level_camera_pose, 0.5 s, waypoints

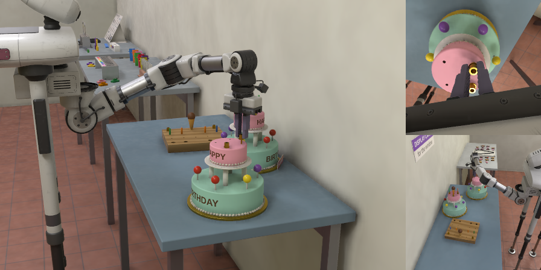R 120 474 1496, 0 100 0, 78 0 -63, 14. Base. Camera 709, 0 30 95, 100 0 0
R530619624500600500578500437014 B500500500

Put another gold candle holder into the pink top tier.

R530624624500600500578500437008
